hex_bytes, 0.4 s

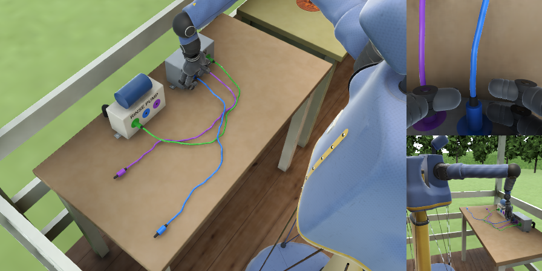R -31 1220 1202, 7 96 26, -68 24 -70, 29, tips 0 -26 159, 15 25 160, -15 25 160. Base. Camera 1274, 0 81 59, 100 0 0

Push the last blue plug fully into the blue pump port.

82080A7CF800800800D01800800800800800800800800800800800800
